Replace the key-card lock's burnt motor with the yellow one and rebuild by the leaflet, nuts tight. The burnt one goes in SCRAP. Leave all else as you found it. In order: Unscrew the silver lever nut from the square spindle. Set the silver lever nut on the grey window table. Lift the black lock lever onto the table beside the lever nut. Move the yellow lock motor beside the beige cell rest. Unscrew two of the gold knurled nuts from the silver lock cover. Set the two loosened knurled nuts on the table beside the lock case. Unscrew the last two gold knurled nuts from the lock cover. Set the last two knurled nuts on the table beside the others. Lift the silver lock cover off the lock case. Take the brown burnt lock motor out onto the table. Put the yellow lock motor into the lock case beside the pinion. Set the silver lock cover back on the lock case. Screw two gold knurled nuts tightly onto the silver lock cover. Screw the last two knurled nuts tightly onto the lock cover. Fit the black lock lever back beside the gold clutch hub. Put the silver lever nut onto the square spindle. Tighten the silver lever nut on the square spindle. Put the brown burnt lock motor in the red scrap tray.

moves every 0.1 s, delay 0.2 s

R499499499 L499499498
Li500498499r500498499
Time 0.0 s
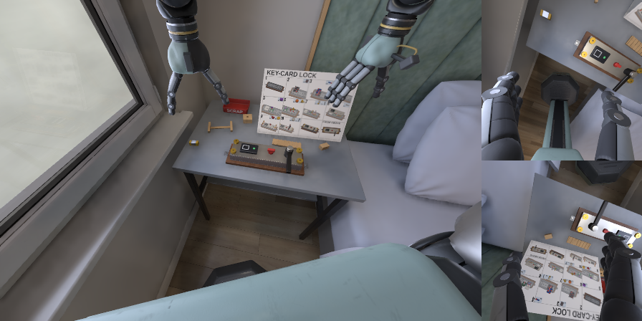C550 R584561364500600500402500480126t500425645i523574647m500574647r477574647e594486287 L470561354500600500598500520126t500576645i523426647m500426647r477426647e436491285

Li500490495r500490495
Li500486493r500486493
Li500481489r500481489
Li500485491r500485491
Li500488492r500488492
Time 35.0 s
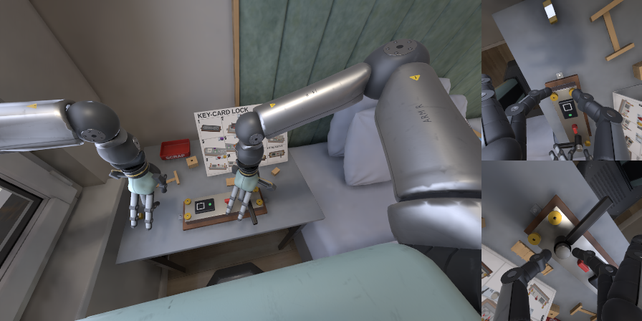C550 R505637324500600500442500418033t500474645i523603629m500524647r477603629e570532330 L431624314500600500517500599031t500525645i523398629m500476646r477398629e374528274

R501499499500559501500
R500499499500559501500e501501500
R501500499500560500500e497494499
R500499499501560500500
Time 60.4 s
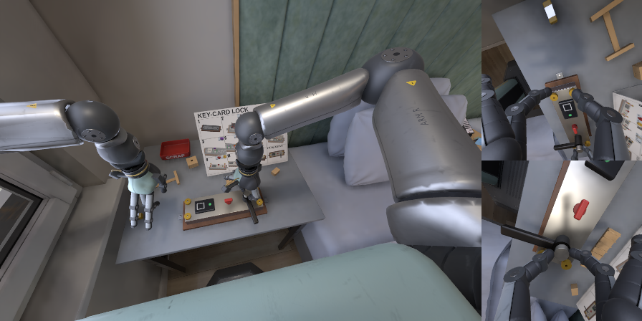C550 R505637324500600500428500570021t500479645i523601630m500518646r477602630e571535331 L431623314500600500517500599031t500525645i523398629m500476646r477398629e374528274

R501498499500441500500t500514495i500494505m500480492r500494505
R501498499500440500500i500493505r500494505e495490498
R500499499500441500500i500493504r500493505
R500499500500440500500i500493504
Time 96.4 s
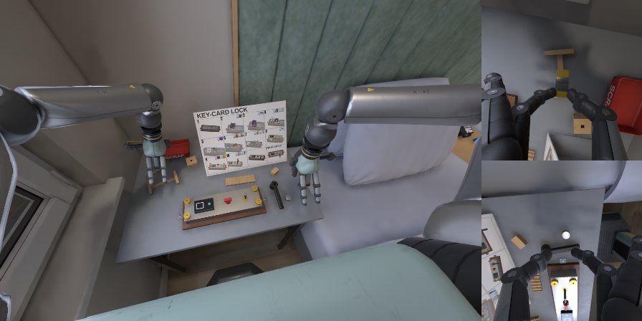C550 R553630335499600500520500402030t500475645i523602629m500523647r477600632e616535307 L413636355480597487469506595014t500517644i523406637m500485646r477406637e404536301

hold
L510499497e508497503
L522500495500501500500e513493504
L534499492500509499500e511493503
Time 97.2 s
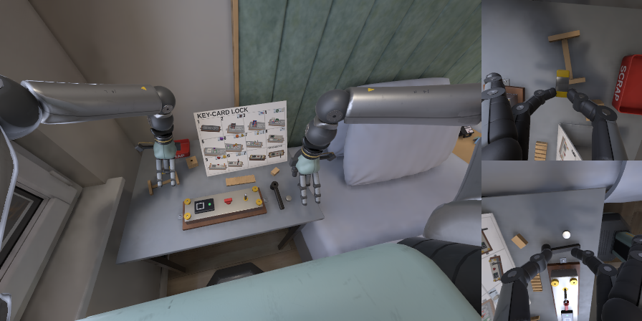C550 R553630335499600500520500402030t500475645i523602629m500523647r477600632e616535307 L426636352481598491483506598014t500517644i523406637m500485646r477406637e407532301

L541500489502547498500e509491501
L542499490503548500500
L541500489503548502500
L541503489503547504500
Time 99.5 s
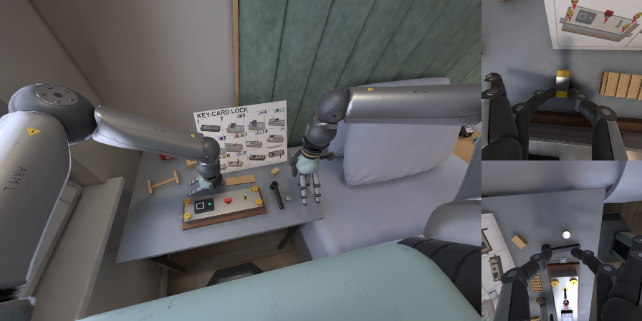C550 R553630335499600500520500402030t500475645i523602629m500523647r477600632e616535307 L467658343488596524598507518016t500517645i523406636m500484646r477406636e422541307

Lt500501500m500500499
Lt500502500i500501501m500498500r500501501
Lt500502500
Lm500499500
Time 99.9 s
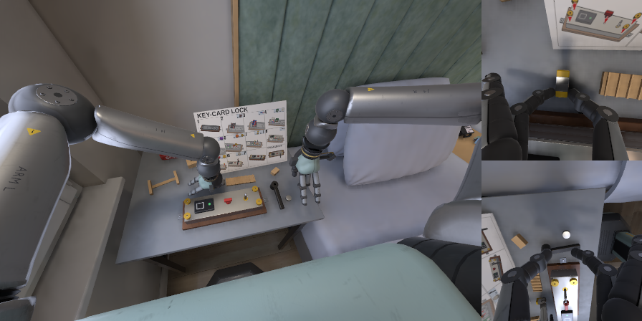C550 R553630335499600500520500402030t500475645i523602629m500523647r477600632e616535307 L467658343488596524598507518019t500519644i523405636m500482646r477405636e422541307

Li500496497r500496497
Lt500501500i500494495m500499500r500494495
Lm500499501
Li500496496r500496496
Lt500501500
Li500496497r500496497
Li500497497r500497497
hold
Li500496497r500496497
Li500496497r500496497
hold
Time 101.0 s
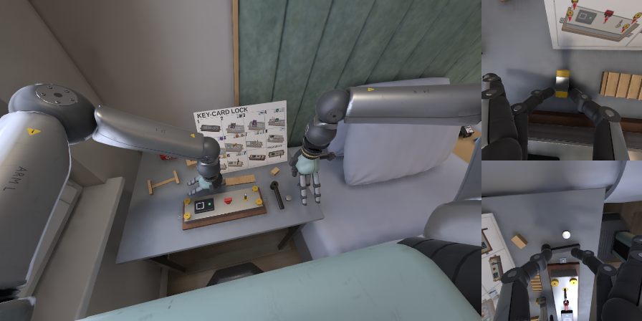C550 R553630335499600500520500402030t500475645i523602629m500523647r477600632e616535307 L467658343488596524598507518024t500522645i523404635m500480647r477404635e422541307

L500494499i500496496r500496496
L500484499i500496496r500496496
L499471498
L499461497i500498498r500498498
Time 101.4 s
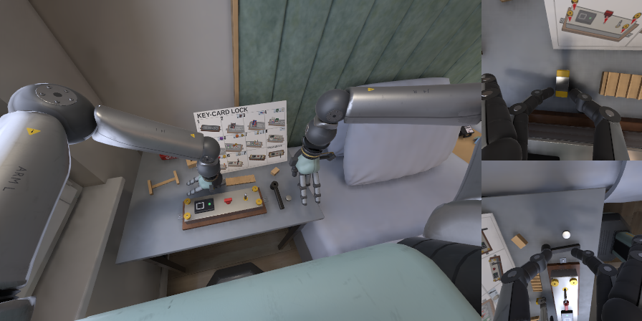C550 R553630335499600500520500402030t500475645i523602629m500523647r477600632e616535307 L467658343488596524598507518024t500522645i523401632m500480647r477401632e422540307

L498457489500495499500
L495461476498484495500
L492472463497472491500r500497498
L489486455495462489500
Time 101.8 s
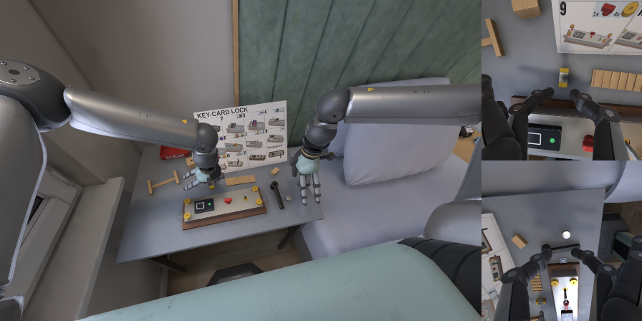C550 R553630335499600500520500402030t500475645i523602629m500523647r477600632e616535307 L467643341488596524598507521024t500522645i523398629m500480647r477402634e418530304

L489494451494456489500r500496496e470504489
L489496449493454490500r500496497e471505488
L490496450492454492500e471508488
L490497452492456493500e473510487
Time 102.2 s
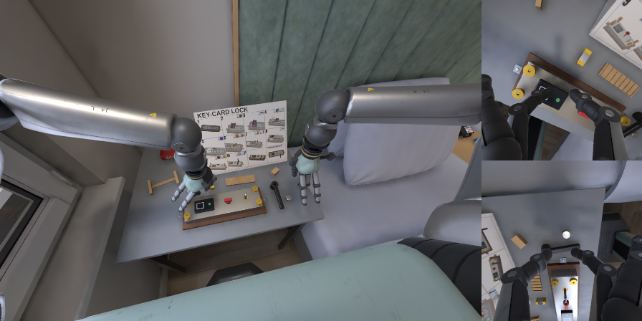C550 R553630335499600500520500402030t500475645i523602629m500523647r477600632e616535307 L463634323494599513574496567024t500522645i523398629m500480647r477400632e405528299

L492499464494468495500e480507489
L496500483496485498500e491504495
L499500496498496500500
hold
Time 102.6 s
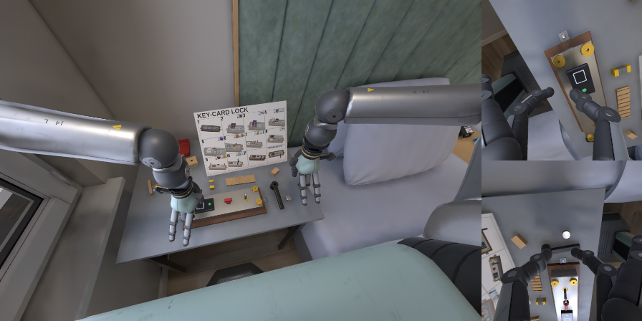C550 R553630335499600500520500402030t500475645i523602629m500523647r477600632e616536307 L460633304500600502522498597024t500522645i523398629m500480647r477398629e394531294

hold
R489501495 L493502500t500503501m500497500
R478503490500502500500 L486504502
R471504488500514500500 L479506504t500502500
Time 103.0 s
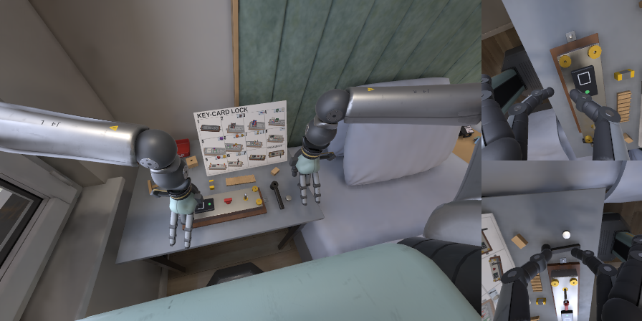C550 R553630335499600500520500402030t500475645i523602629m500523647r477600632e616535307 L459633303500600500519500598024t500522645i523398629m500480647r477398629e393531293

R468505487501528500500 L477508505t500501500
R467506486501539500500e472499521 L482509504
R468505486500546500500e470497520 L489509502
R468505486500548500500e467492519 L495506500
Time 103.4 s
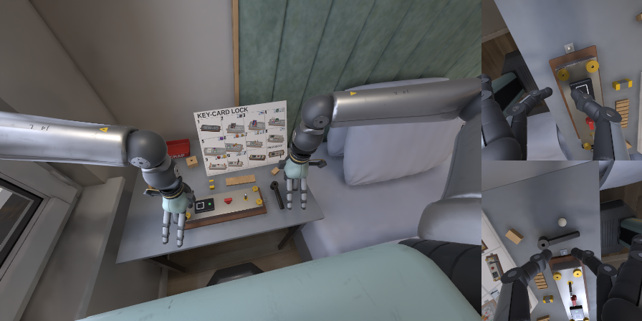C550 R542632331500600500499500400030t500475645i523602629m500523647r477600632e608535314 L452636306500600500519500598029t500524645i523398629m500477647r477398629e387533290

R469505486501548500500e467495518
R469505487501548501500e468501516 L500499499
R470506487500545501500
R475507489500531501500
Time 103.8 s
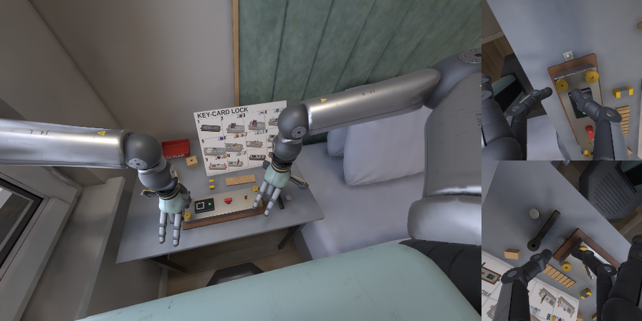C550 R528634325501600500435501424030t500475645i523602629m500523647r477600632e594533323 L449639306500600500519500598029t500524645i523398629m500477647r477398629e386535288

R482508491500516500500
R491505495500506500500
R497502498
hold
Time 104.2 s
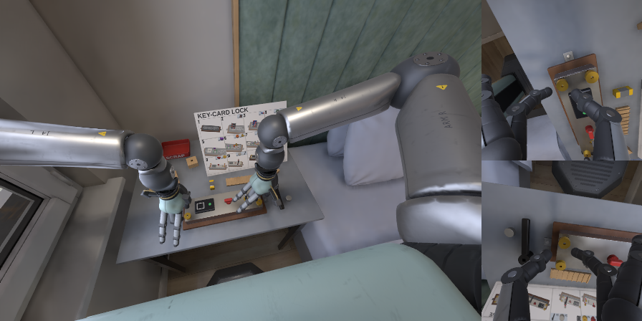C550 R518638320500600500407500462030t500475645i523602629m500523647r477600632e583536328 L449639306500600500519500598029t500524645i523398629m500477647r477398629e386535289

hold
R501506499500497500500 L501507499500494500500
R501513499500494500500 L502514499500489500500
R500515499500495501500 L502515499500490500500
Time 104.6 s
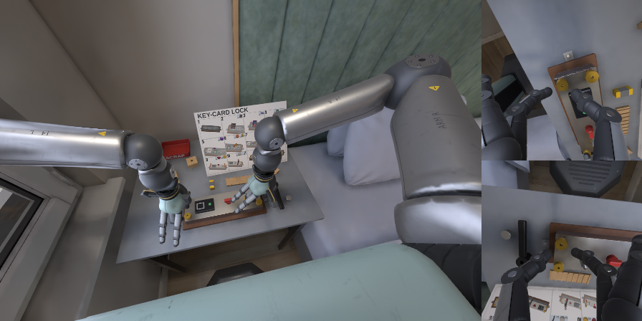C550 R517639320500600500407500464030t500475645i523602629m500523647r477600632e582537328 L449639306500600500519500598029t500524645i523398629m500477647r477398629e386535289

R500514499500497501500 L501513499500494500500
R501511499501499500500 L500510499
R501507499 L500507499501499500500
R500503499 L500504499
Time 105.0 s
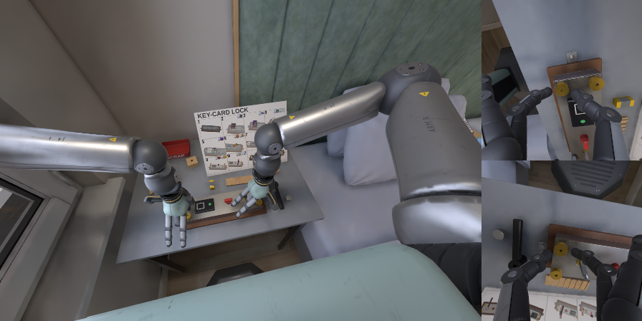C550 R517645320500600500409499458030t500475645i523602629m500523647r477600632e582541329 L450645306500600500506500600029t500524645i523398629m500477647r477398629e387540290

hold
hold
hold
Rt500504500m500496500r500503497 Lt500496500m500504500
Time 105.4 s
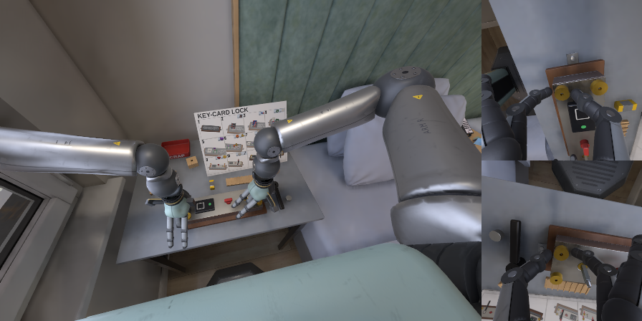C550 R517647320500600500409500458030t500475645i523602629m500523647r477600632e581543329 L450647306500600500505500600029t500524645i523398629m500477647r477398629e387541291

Rt500505500m500494500 Lt500495500m500506500
Rt500505500m500494500 Lt500495500
Rt500501500m500498500 Lt500497499m500505498
Rt500508497i500498502m500488495r500503498 Lt500488496i500503503m500517493r500504503
Rt500517493i500494505m500475488r500499500 Lt500480491i500505504m500530485r500506505
Rt500524489m500466481r500496503 Lt500476489i500506505m500535481r500506505
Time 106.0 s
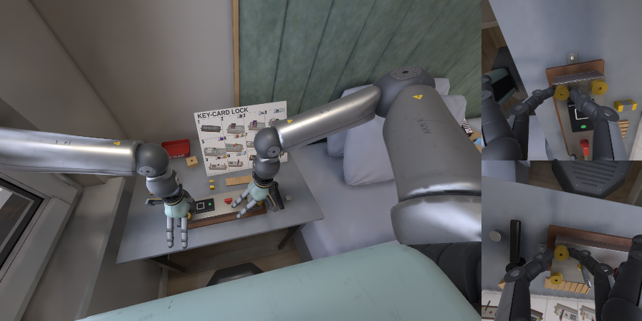C550 R517647320500600500409500458022t500479645i523602629m500518647r477599632e581542329 L450647306500600500505500600022t500521645i523398629m500481647r477398629e387541291

Ri500494505m500466481r500494505 Lt500477489i500506505m500534481r500506505
R500499499500493500500t500524489i500494505m500466481r500494505 L501499499500494500500t500476489i500506505m500535481r500506505
R500499499500482500500i500493505r500493505e498495500 L501498499500483500500i500507505r500507505
R500498499500475500500i500493505 L501498499500475500500i500507504r500507504
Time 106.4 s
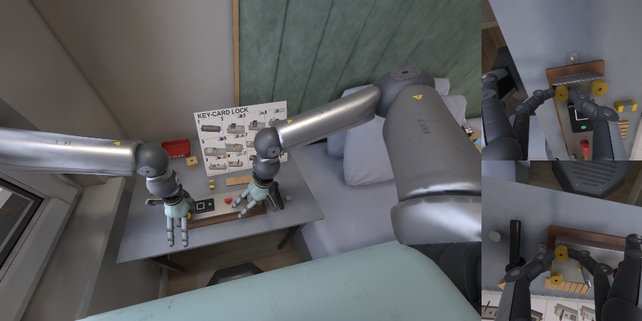C550 R517647320500600500409500457018t500481644i523597634m500516646r477596634e581543329 L450648306500600500505500600018t500519644i523403634m500483646r477404635e387541291

R500498499500473500500r500495503 L500499499500473500500i500507504e500501500
R500499499500472500500i500495503r500495503 L500499499500472500500i500507504m500534481r500506503
R500499499500473500500i500497502r500495503 L501498499500472500500t500479490i500507504m500531484r500507504
R500498500500479500500 L500499499500479500500t500485494i500507504m500523490r500507504
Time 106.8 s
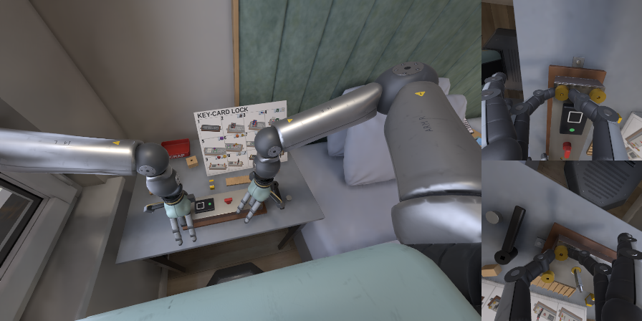C550 R517647320500600500428500430017t500481644i523589640m500516646r477589640e581540329 L450647306500600500473500596017t500519644i523412640m500484646r477413640e386542290

R500498500500490500500i500498501r500496502 L500499499501490500500t500489496i500507503m500515494r500507503
Lm500516494r500504502
R500499499 L500499499500500500500r500503501
Ri500498501r500497501
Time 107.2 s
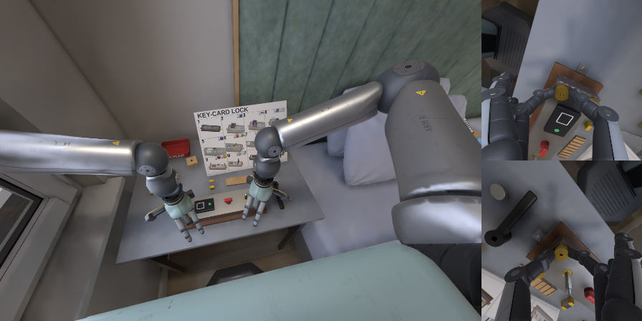C550 R517647320500600500452500412017t500481644i523586642m500516646r477584643e581540329 L450647306500600500445500584018t500519644i523420644m500483646r477420644e386543290

hold
hold
Ri500498501r500497501
R499498499
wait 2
R499498499500489500500 L500499499500490500500
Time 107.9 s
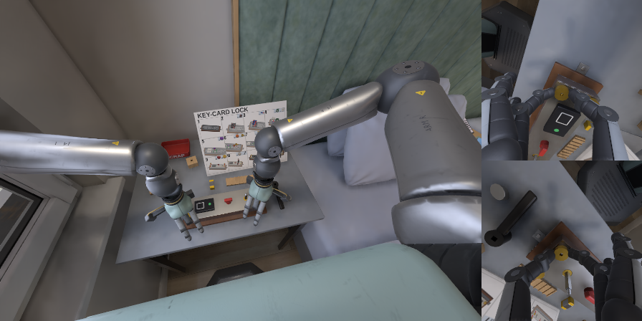C550 R517647320500600500452500412017t500481644i523582644m500516646r477578645e580540329 L450647306500600500445500584019t500519644i523423645m500483646r477423646e386543290

R499498499500478500500e495494500 L500499499500479500500
R499498500500475500500 L500499499500475500500
R499498499501476500500 L500499499500476500500
R499498499501485500500 L500499499500485500500
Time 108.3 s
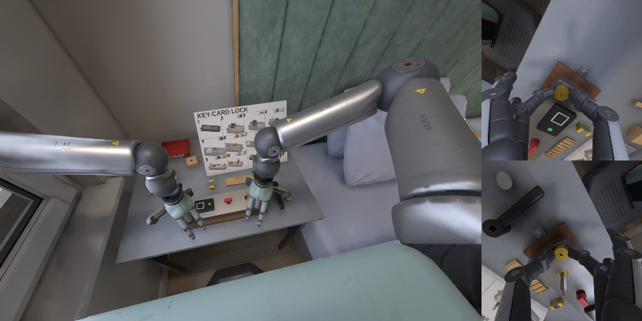C550 R517647320500600500470500404017t500481644i523582644m500516646r477577645e580539329 L450647306500600500430500571019t500519644i523423645m500483646r477423646e385544290

R499498500500494500500
hold
hold
R499498499500490500500
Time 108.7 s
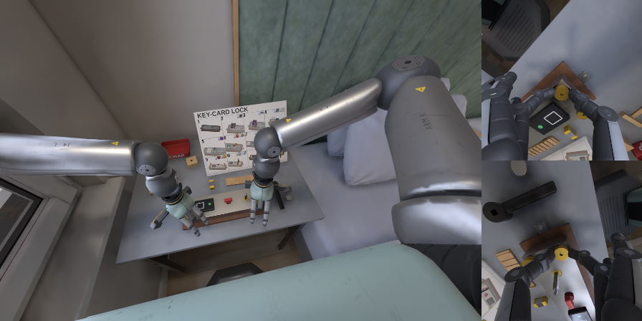C550 R517647320500600500489500401017t500481644i523582644m500516646r477577645e579538329 L450647306500600500418500557019t500519644i523423645m500483646r477423646e385545290

R499498499500479500500
R499498499500475500500
R499498499500476500500
R499498499500485500500
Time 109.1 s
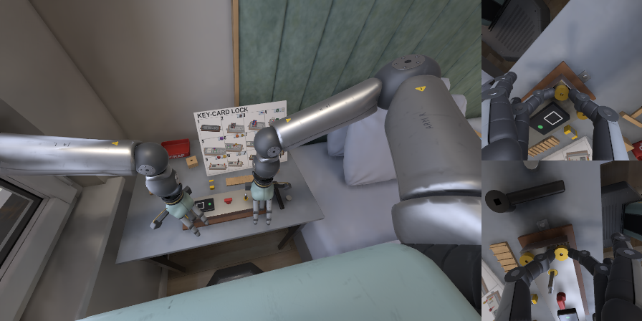C550 R517647320500600500508500400017t500481644i523582644m500516646r477577645e579537329 L450647306500600500418501558019t500519644i523423645m500483646r477423646e385545290

R499498499500494501500
hold
hold
Rt500517493i500499500m500474488 L500499499t500492497m500513495r500499500
